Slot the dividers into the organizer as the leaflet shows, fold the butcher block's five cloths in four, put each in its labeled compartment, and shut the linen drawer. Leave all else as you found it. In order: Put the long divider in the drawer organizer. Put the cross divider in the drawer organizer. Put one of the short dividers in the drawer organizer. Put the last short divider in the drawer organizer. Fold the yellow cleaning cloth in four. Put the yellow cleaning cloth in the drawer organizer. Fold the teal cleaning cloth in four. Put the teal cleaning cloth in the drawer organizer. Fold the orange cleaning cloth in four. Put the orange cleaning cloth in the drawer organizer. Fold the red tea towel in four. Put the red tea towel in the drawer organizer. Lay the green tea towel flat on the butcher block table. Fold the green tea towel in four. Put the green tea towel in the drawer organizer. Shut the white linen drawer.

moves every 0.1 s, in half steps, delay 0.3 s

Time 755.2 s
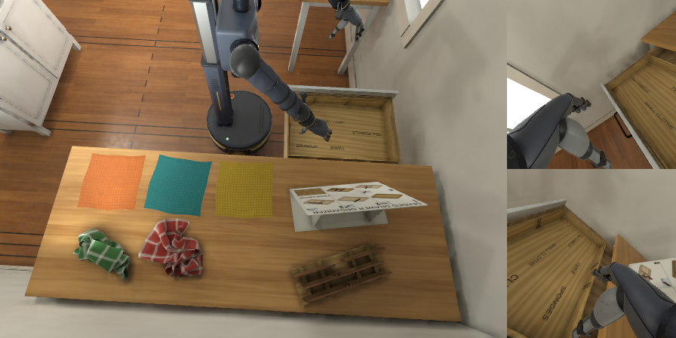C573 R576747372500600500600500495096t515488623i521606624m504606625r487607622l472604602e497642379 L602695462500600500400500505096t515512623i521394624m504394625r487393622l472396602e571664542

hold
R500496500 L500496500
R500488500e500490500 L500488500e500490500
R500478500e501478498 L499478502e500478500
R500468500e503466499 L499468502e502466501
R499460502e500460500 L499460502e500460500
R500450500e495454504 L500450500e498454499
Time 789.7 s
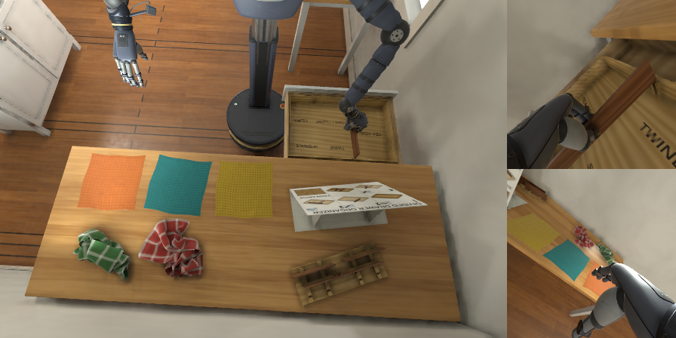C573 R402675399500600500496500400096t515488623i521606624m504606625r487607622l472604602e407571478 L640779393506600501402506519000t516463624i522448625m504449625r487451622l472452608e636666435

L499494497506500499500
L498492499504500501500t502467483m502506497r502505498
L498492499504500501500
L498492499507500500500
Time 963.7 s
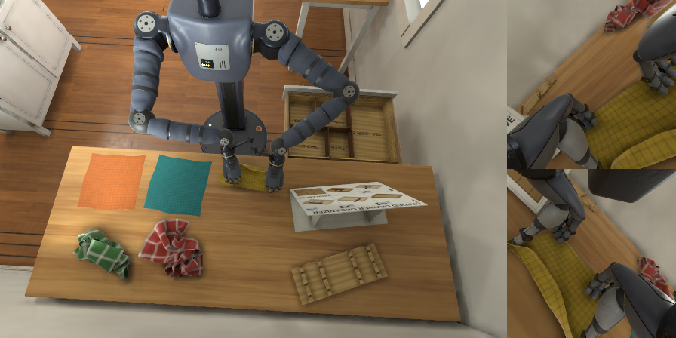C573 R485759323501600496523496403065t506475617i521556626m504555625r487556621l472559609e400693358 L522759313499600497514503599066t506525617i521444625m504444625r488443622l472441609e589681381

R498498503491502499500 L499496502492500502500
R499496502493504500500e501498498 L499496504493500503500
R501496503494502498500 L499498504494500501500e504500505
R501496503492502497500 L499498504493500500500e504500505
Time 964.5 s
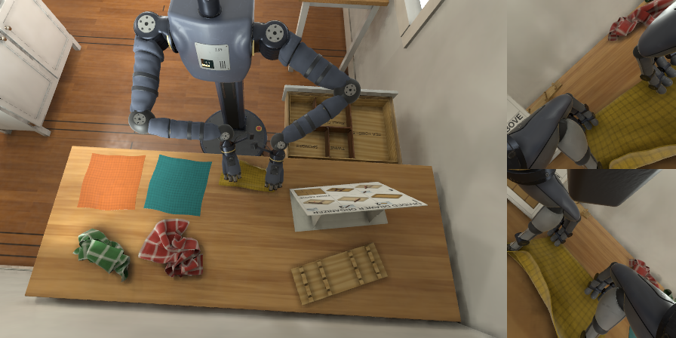C573 R485757324503599486520486403065t506475617i521556626m504555625r487556621l472559609e399694358 L522757314498599487514513598066t506525617i521444625m504444625r488443622l472441609e590682383

R510502514 L492502519
R510504517 L492502519
R509504518 L492502519
R510502517 L493502517
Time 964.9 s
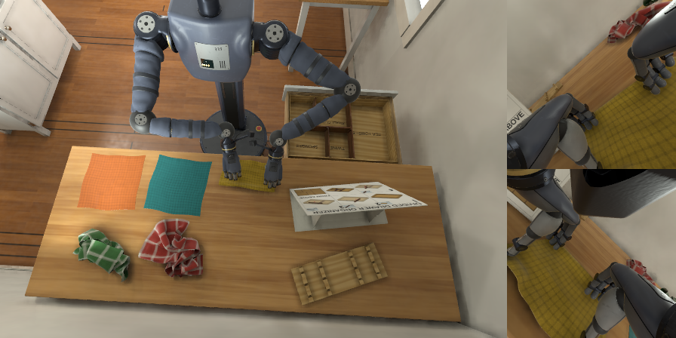C573 R486757325503598483519483403065t506475617i521556626m504555625r487556621l472559609e400695358 L520757317498599485514515598066t506525617i521444625m504444625r488443622l472441609e591683384

R510502514 L493502514
R506502509 L495500511
R502500504
hold
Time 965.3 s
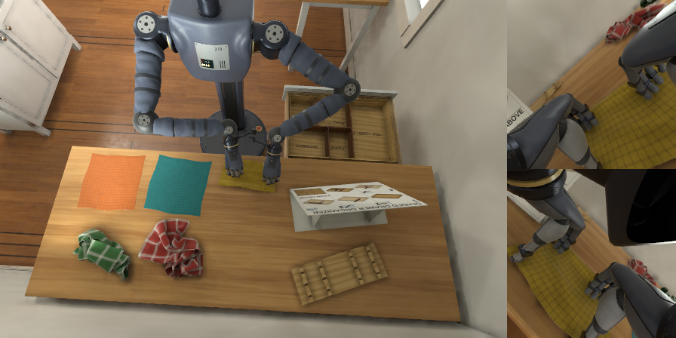C573 R488758329503598483519483403065t506475617i521556626m504555625r487556621l472559609e403697359 L519758321498599485514515598066t506525617i521444625m504444625r488443622l472441609e591684385

hold
Rt503504502i500502500m500503500r500503500l500502501 Lt503496503i500497501m500497501r500497500l500497500
R498494503t509521508i500517500m500518500r500518500l501517500 L500494493t509479508i500480500m500481500r500481500l500481500
R493488507t508523507i500517500 L500486486t508477507i500481500
R484480509t506524505e486484496 L500478478500502500500t506479504
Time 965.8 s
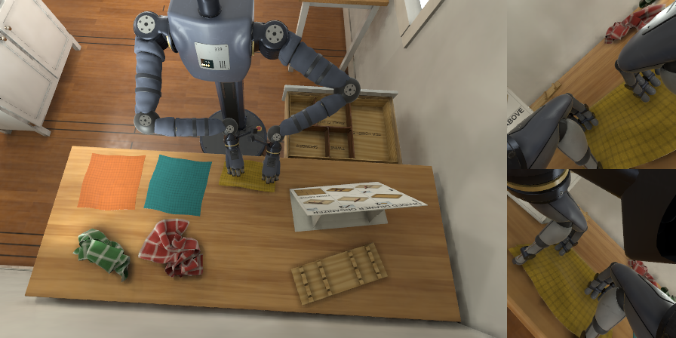C573 R489758330503598483519483403065t506475617i521556626m504556625r487556621l472559609e403697359 L518758322498599485514515598066t506525617i521444625m504444625r488443622l472441609e591684385

R477476509t502516501l500504500e477480494 L498474477500506500500t502485501
R464474510t501512500e465482498 L496470478504512498500t501488500
R454474510t500512500e453484502 L492470483508518498500t500488500
R444474508t500514500e445478504 L488474489508526498500t500498500
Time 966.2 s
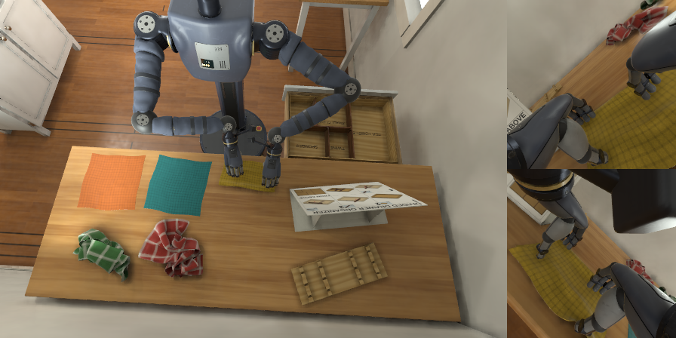C573 R486754331503598483519482403054t515504625i521573626m504573625r487574621l473576609e400695358 L518754318497599485516515598057t515497625i521425625m504425625r488425622l472423610e591682384

R435476507t500504500i500496500m500497500r500492500l500493500 L486480496507530497500t500495500i500503500m500501500
R432476505t500503500i500500499m500500499r501500500l500500499 L486486500504532498500t500496500i499500500m500499500
R430478504t500503500i500499500r500501500l500501500 L484496506503532499500t500494500i500499500
R431480499500502500500i500502500m500502500r500504500l500504500e433476520 L484500509503534499500t500498500i500499500m500499500e497482493
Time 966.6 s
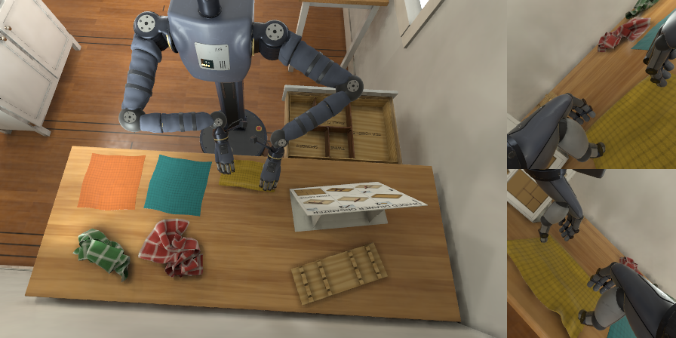C573 R474749333503598483519482403040t515517625i521573626m504573625r487573621l472574610e388690359 L516749316497600491533509594049t515489625i521425625m504425625r488424622l472423609e591677383

R430486496502506501500e437476523 L484502509501534498500t500495500i500502500m500502500e498482489
R429494491504508501500e440480525 L484500506501534498500t500497500i500499500m500501500e494482491
R430500486504508501500e439482529 L486502507501532498500i500499500e495486487
R429500484504508501500 L487500505501532498500m500499500e493484488
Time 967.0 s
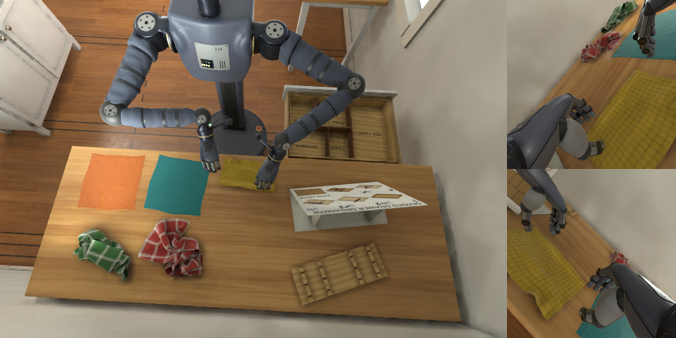C573 R461745333503598483518482403038t515519625i521572625m504573625r487573622l472576609e377687362 L513748317497600494553507585045t515484625i521425625m504424625r488424622l472423609e591674382

R428502485504510501500 L484500509501534498500e490480483
R428502485504510501500 L484500509501534498500
R429502484504510501500 L486502507501532498500
R429500484504510501500 L486502507501532498500
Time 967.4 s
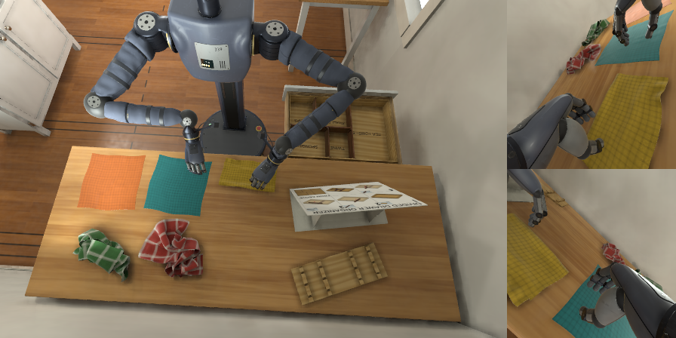C573 R446744331502599486512485402038t515520625i521573625m504574625r487574622l472576609e364683368 L510748318497600495572506570042t515482625i521425625m504425625r488424622l472423609e590671380

R429500484504510501500 L486500507501534498500
R429500484504508501500e456484540 L486500507501534498500
R428500485504510501500e463482538 L484502509501534498500
R428502485504510501500e465482537 L484502509501534498500
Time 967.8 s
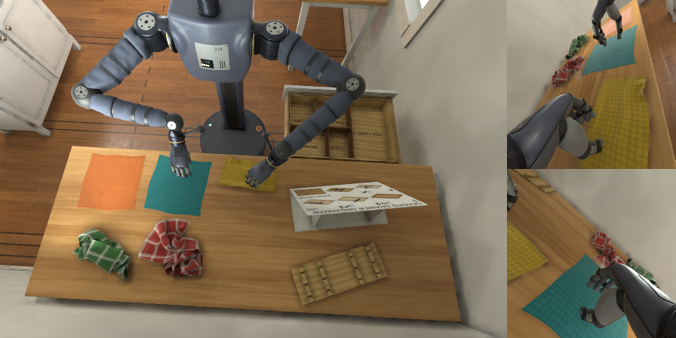C573 R431745328501599489504489401038t515520625i521573625m504574625r487574622l472576609e354681376 L507749320497600497586504550042t515482625i521425625m504425625r488424622l472423609e587668376

R429500484503510499500e467484538 L484502509501534498500
R429500484503510499500e470486538 L484500509501534498500
R430502486504510501500 L486500507503532499500
R434500487504508501500 L487506505501530498500
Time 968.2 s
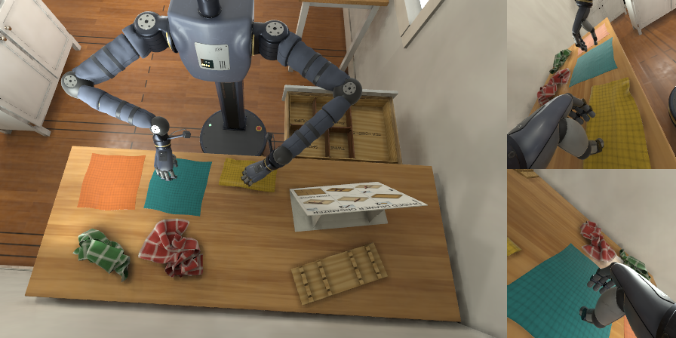C573 R415745324500600492498492400038t515520625i521573625m504574625r487574622l472576609e345677385 L504749322497600498596503527042t515482625i521425625m504425625r488424622l472423609e585670374

R440500486504508501500 L488512507500528500500
R450500488503506499500 L491514503500524500500
R461500490503506499500 L493516503500518500500e482506483
R472500495 L496514502500514500500e488506489
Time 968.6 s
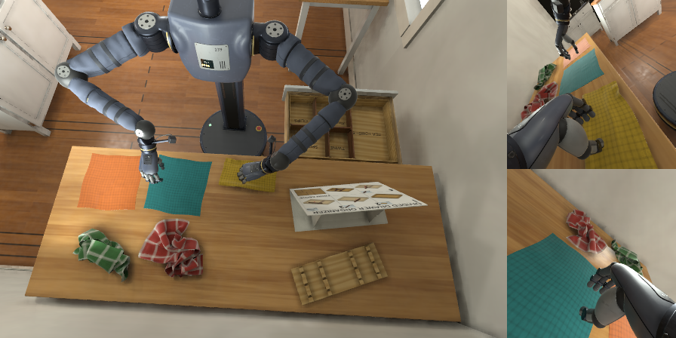C573 R401745321500600495491495401038t515520625i521573625m504574625r487574622l472576609e340675392 L501750323498600500600502504042t515482625i521425625m504425625r488424622l472423609e582673370

R479500495 L497510501500510500500e489504491
R482502498502502501500 L497508501500508500500e493508496
R485500497 L497508501500506500500e495508497
R491500499500502500500 L499506502500504500500
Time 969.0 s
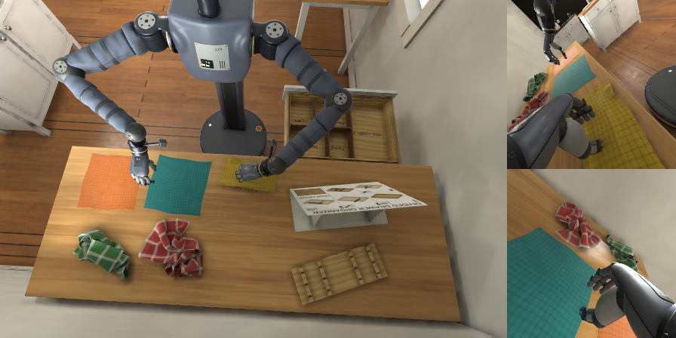C573 R392745320500600497487497401038t515520625i521573625m504574625r487574622l472576609e337674397 L499753324498600500599502490042t515482625i521425625m504425625r488424622l472423609e578676367

hold
R500498500
hold
hold
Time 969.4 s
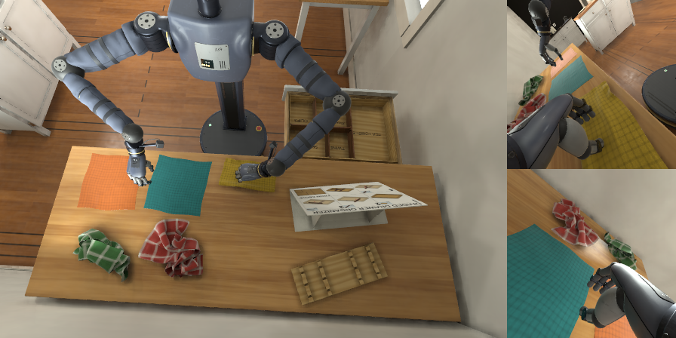C573 R390746319500600497486497401038t515520625i521573625m504574625r487574622l472576609e337673397 L499754324498600500599502487042t515482625i521425625m504425625r488424622l472423609e577677366

L500506500
L500514500
L498520499
L499520497
L501514498
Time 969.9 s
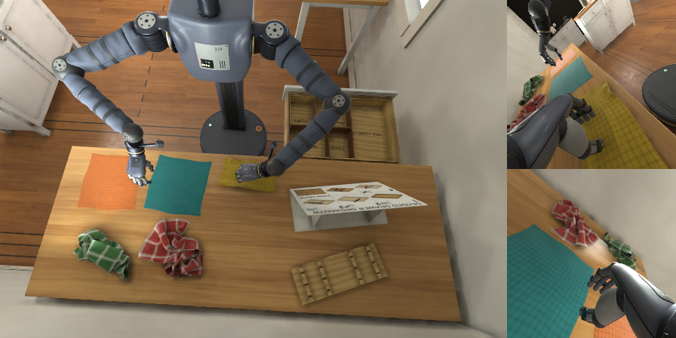C573 R390745319500600497486497401038t515520625i521573625m504574625r487574622l472576609e336673398 L499755324498600500599502487042t515482625i521425625m504425625r488424622l472423609e577677366

L500510500
L500508500
L500508500
hold
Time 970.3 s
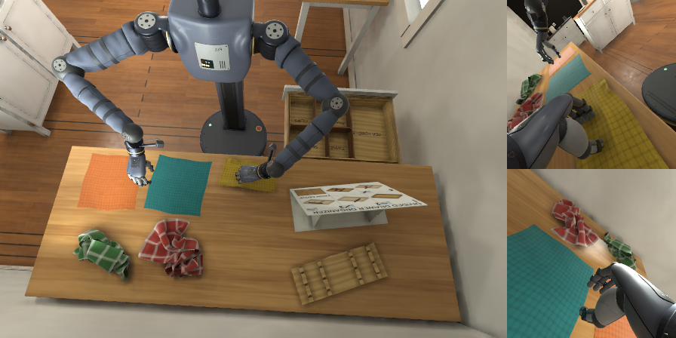C573 R390745319500600497486497401038t515520625i521573625m504574625r487574622l472576609e336673398 L499759324498600500599502487042t515482625i521425625m504425625r488424622l472423609e576680366

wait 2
Lt500495500i500505500m500505500r500506500l500504500
hold
Li500505500m500505500r500506500l500504500
Lt500495500i500505500m500505500r500506500l500504500
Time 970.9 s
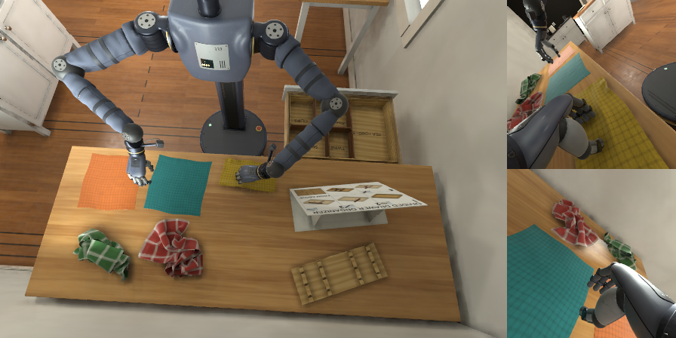C573 R390745319500600497486497401038t515520625i521573625m504574625r487574622l472576609e336673397 L499759323498600500599502487042t515482625i521425625m504425625r488424622l472423609e576680366

Lt500495500i500505500m500505500r500506500l500505500
Lt500494500i500506500m500505500r500506500l500505500
Lt500494500i500506500m500505500r500506500l500506500
Lt500493500i500506500m500505500r500506500l500506500
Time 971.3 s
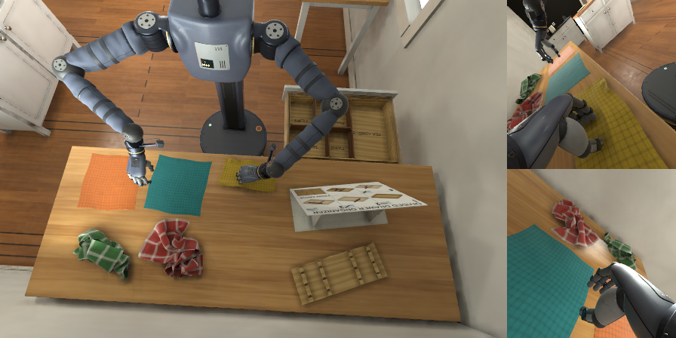C573 R390745319500600497486497401038t515520625i521573625m504574625r487574622l472576609e336673397 L499759323498600500599502487033t515479625i521430626m504431625r488432622l472427609e576680366

Lt500493500i500506500m500505500r500506500l500506500
Lt500493500i500506500m500505500r500506499l500506500
Lt500492499i500506500m500505500r500506499l500506500
Lt500492499i500506500m500505500r500506500l500506500
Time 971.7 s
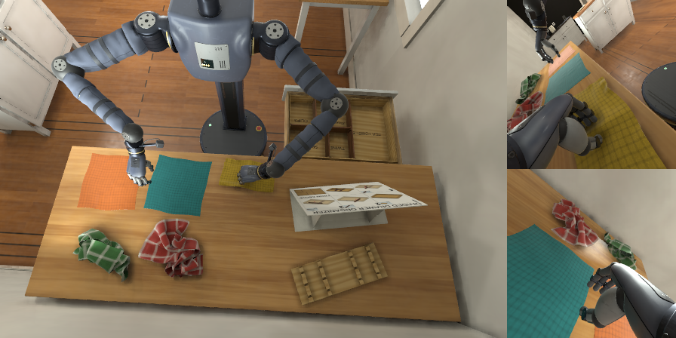C573 R390745319500600497486497401038t515520625i521573625m504574625r487574622l472576609e336673397 L499759323498600500599502487022t515474625i521438626m504437625r488440622l472434610e576680366

Lt500492499i500507499m500505500l500506500
L500506500i500508499m500506500r500505500l501506500
Lt501494500i500508499m500506500r500505500l501506500
Lt501494500i500507499m500506500l500506499
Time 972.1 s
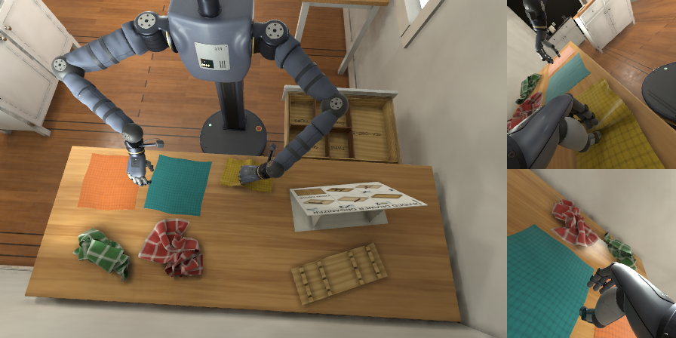C573 R390745319500600497486497401038t515520625i521573625m504574625r487574622l472576609e336673397 L499759323498600500599502487010t515468625i521443626m504443626r488447621l472442610e576680366

Lt501498499m500506499
Lt501492497i499505498m500503498
Lt502486496i499508497m501505497
Lt502483496
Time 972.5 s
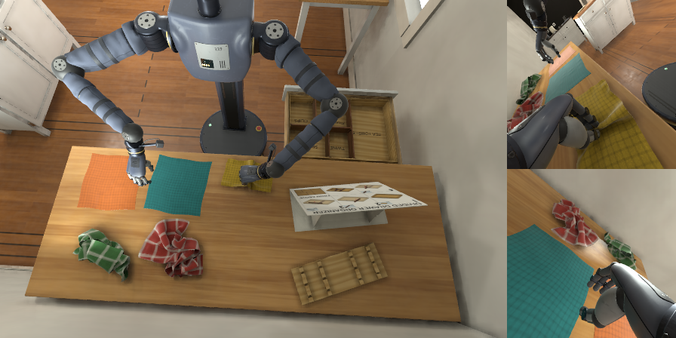C573 R390745319500600497486497401038t515520625i521573625m504574625r487574622l472576609e336673398 L498759323498600500599502487001t514464625i521449626m504448626r488452622l473449610e576680366

Li499507497
hold
hold
hold
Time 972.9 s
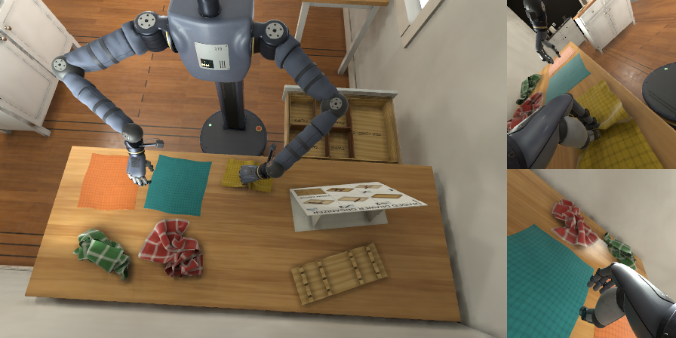C573 R390745319500600497486497401038t515520625i521573625m504574625r487574622l472576609e336673398 L498759323498600500599502487000t514465625i522451625m504449626r488453622l472451609e576680366

hold
L502492501t502483494i499509497m500506497
L502478501t502481493i499510496
L501464498t503480493m500507497
L500456500e508474503
L502448501e508470503
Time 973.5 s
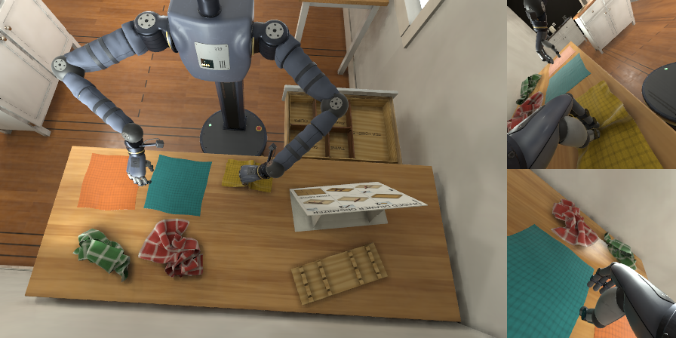C573 R390745319500600497486497401038t515520625i521573625m504574625r487574622l472576609e336673397 L499759324498600500599502487000t514464626i521451625m504449626r488453622l472451609e576680366

L501444503e508468503
Re501498498 L501444503e508474506
L501444503e507476504
L502444504
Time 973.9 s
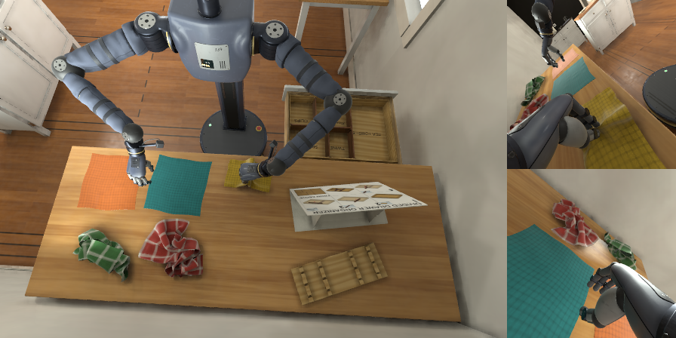C573 R390745319500600497486497401038t515520625i521573625m504574625r487574622l472576609e336674398 L499748324498600500599502487000t514464625i522450626m504449627r488453622l472451609e579673367

L501446506
L501446506
L502448504
L502454504
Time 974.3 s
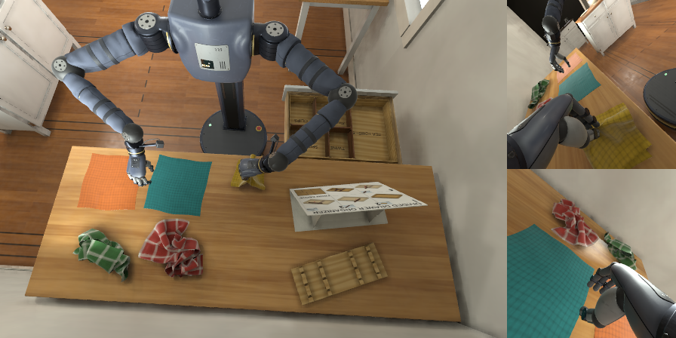C573 R390746319500600497486497401038t515520625i521573625m504574625r487574622l472576609e336674398 L499738324498600500599502487000t514463625i522450626m503449627r488453622l472451609e580669368

L502462504
L501480503
hold
L500500500
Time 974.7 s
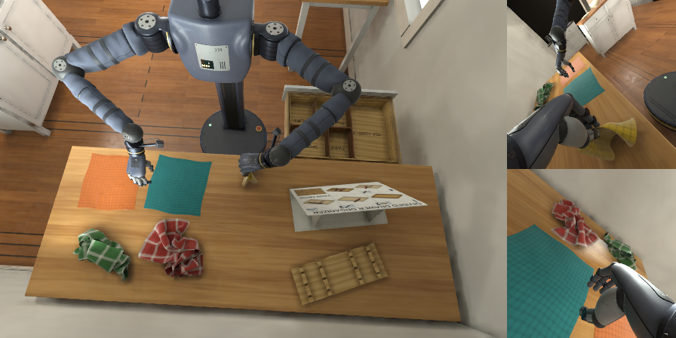C573 R390745319500600497486497401038t515520625i521573625m504574625r487574622l472576609e336674398 L499727325498600500599502487000t514463625i522450626m503449627r488453622l472451609e582665370

hold
hold
hold
R500500500
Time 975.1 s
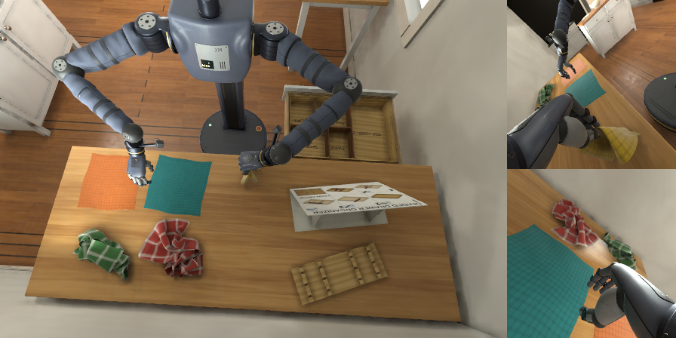C573 R390745319500600497486497401038t515520625i521573625m504574625r487574622l472576609e336674398 L499724325498600500599502487000t514463625i522450626m503449627r488453622l472451609e582665371

hold
hold
hold
hold
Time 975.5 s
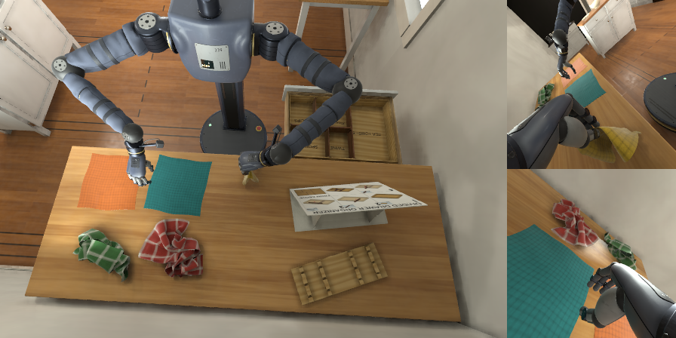C573 R390745319500600497486497401038t515520625i521573625m504574625r487574622l472576609e336674398 L499724325498600500599502487000t514463625i522450626m503449627r488453622l472451609e582665371

hold
hold
hold
hold
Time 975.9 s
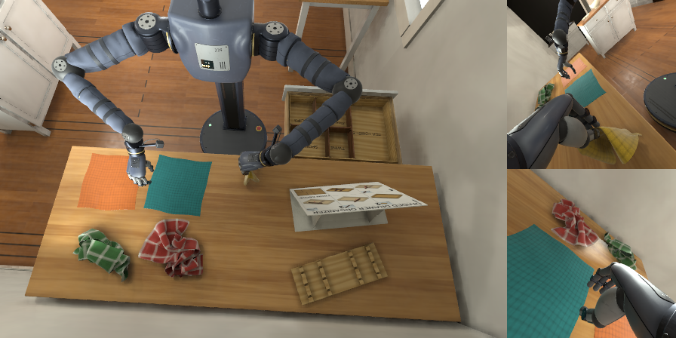C573 R390745319500600497486497401038t515520625i521573625m504574625r487574622l472576609e336674398 L499724325498600500599502487000t514463625i522450626m503449627r488453622l472451609e582665371

hold
hold
hold
hold
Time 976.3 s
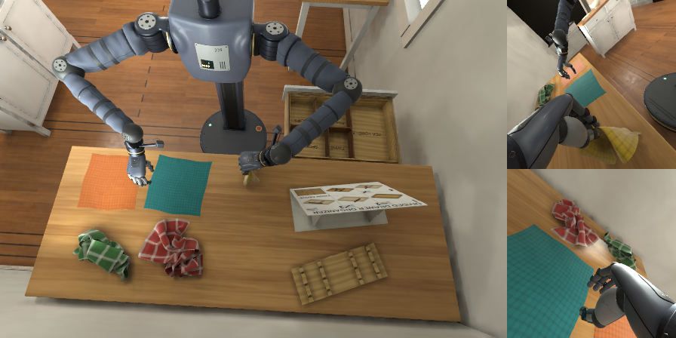C573 R390745319500600497486497401038t515520625i521573625m504574625r487574622l472576609e336674398 L499724325498600500599502487000t514463625i522450626m503449627r488453622l472451609e582665371

hold
Re500498500 Le500514500
Re499498502 Le502534501
Le502548504
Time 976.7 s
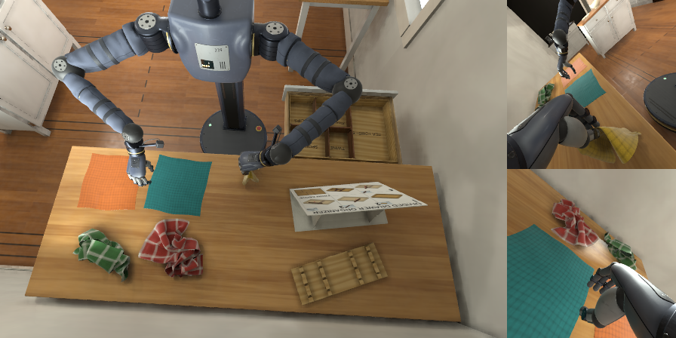C573 R390745319500600497486497401038t515520625i521573625m504574625r487574622l472576609e336674398 L499724325498600500599502487000t514463625i522450626m503449627r488453622l472451609e582665371

Le501548503
Re501498498 Le499548504
Le497552505
Le492548502
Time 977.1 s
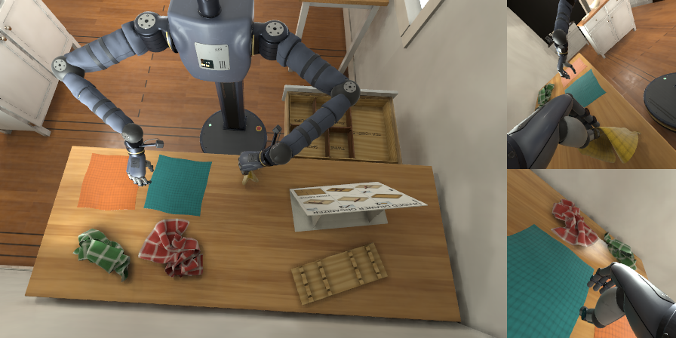C573 R390745319500600497486497401038t515520625i521573625m504574625r487574622l472576609e336673398 L499724325498600500599502487000t514463625i522450626m503449627r488453622l472451609e583670371

Le489554502
Le487550501
Le484552502
Le480554501
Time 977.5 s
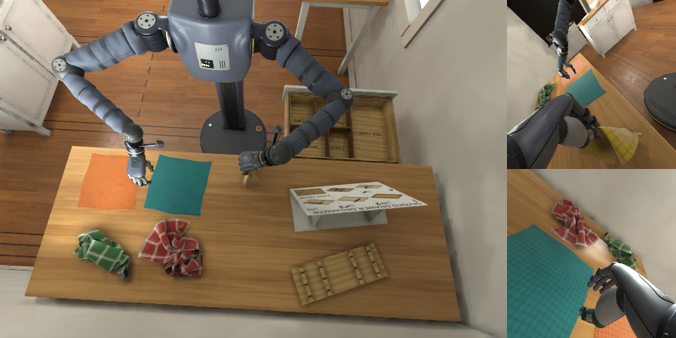C573 R390746319500600497486497401038t515520625i521573625m504574625r487574622l472576609e337673397 L500724325498600500599502487000t514463625i522450626m503449627r488453622l472451609e582681372

Le476556503
Le472558503
Le468556500
Le464556500
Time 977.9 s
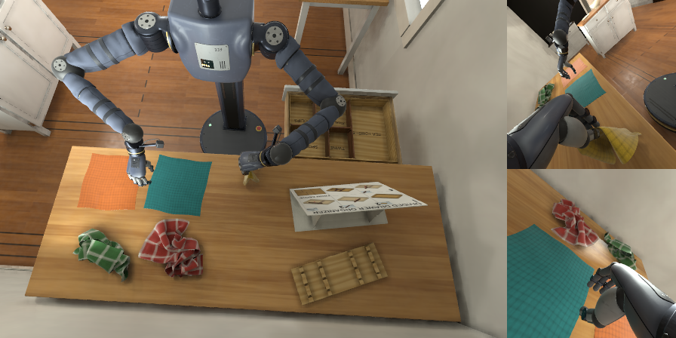C573 R390745319500600497486497401038t515520625i521573625m504574625r487574622l472576609e336673397 L500724325498600500599502487000t514463625i522450626m503449627r488453622l472451609e579692373

Le458556501
Le454554500
Le456548501
L509500504501498498500
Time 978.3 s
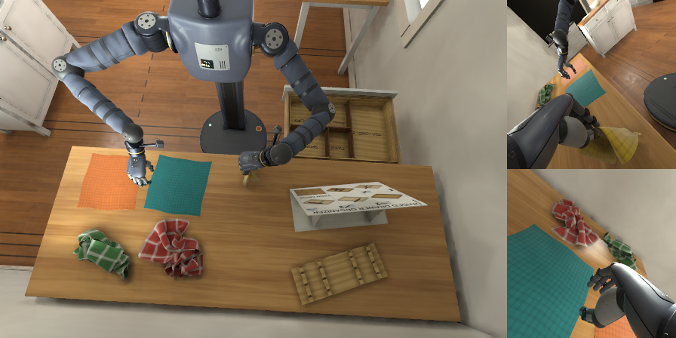C573 R390746319500600497486497401038t515520625i521573625m504574625r487574622l472576609e337673397 L500724325498600500599502487000t514463625i522450626m503449627r488453622l472451609e573705373

L522500510501494498500
L534498513498490499500
L542498516498486499500
L552498520501484498500
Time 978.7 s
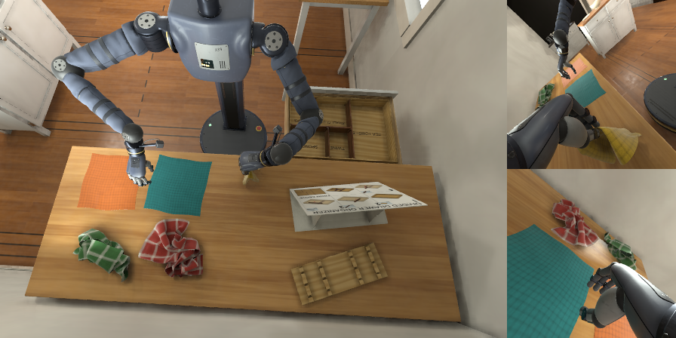C573 R390745319500600497486497401038t515520625i521573625m504574625r487574622l472576609e337673397 L500724326498600500599502488000t514463625i522450626m503449627r488453622l472451609e565714374

L559500523503480499500
L567500526500478500500
L575498529500476500500
L584498532501474498500
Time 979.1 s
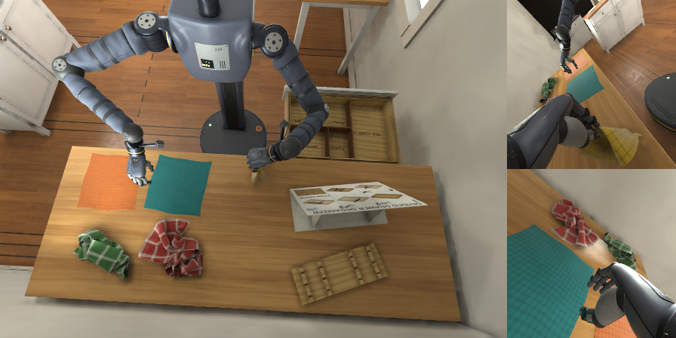C573 R390745319500600497486497401038t515520625i521573625m504574625r487574622l472576609e337673397 L509724329499600500600501497000t514463625i522450626m503449627r488453622l472451609e573713381

L589500536501472498500
L590500534501470498500
L590498534501470498500
L589498536501472498500e528484591
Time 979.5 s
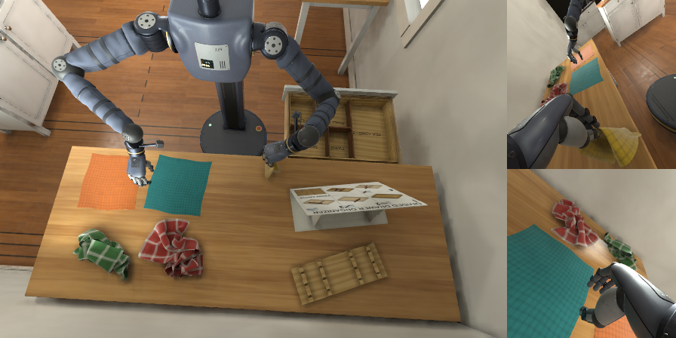C573 R390745319500600497486497401038t515520625i521573625m504574625r487574622l472576609e336673397 L525724335499600500599501515000t514463625i522450626m503449627r488453622l472451609e586710396

L587500539501472498500e507512587
L587504542500470500500
L588504545501468498500
L586506548501468498500
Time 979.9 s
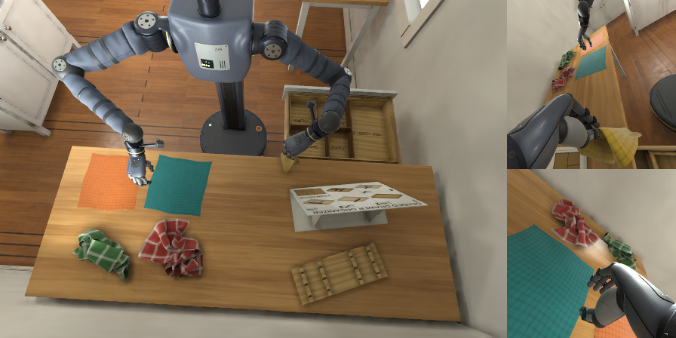C573 R390745319500600497486497401038t515520625i521573625m504574625r487574622l472576609e336673397 L544723342500600500593501536000t514463625i522450626m503449627r488453622l472451609e595703416

L584506551501468498500
L582508553503466499500
L582508553503466499500
L582510553503468499500
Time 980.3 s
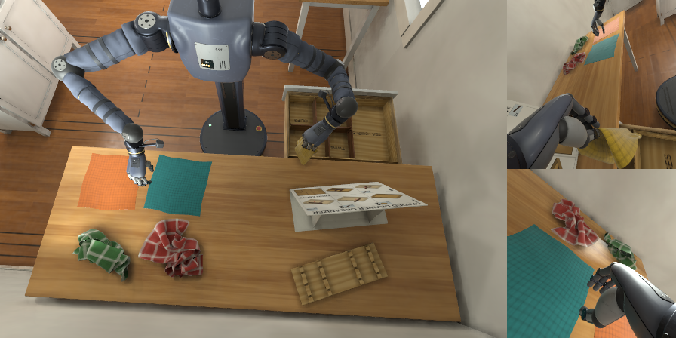C573 R390745319500600497486497401038t515520625i521573625m504574625r487574622l472576609e336673397 L563724352499600499582501557000t514463625i522450626m503449627r488453622l472451609e592711433

L582510553501468498500
L577510557501468498500
L571512562503470499500
L562512568503472499500e478492562
